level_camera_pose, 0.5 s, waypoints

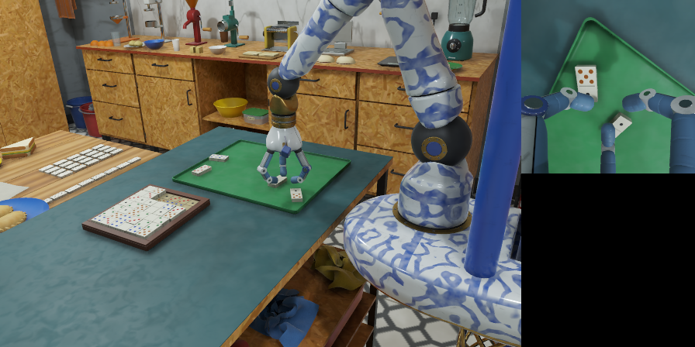R 36 502 1034, -2 100 0, -87 -2 49, 38, tips 0 -27 133, 23 14 132, -23 13 132. Base. Camera 546, -2 42 91, 100 5 0
R509625509498600500413498549038t500500500i500500500m500500500 B500500500

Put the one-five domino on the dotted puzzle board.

R516629509500600500413500549038t500500499
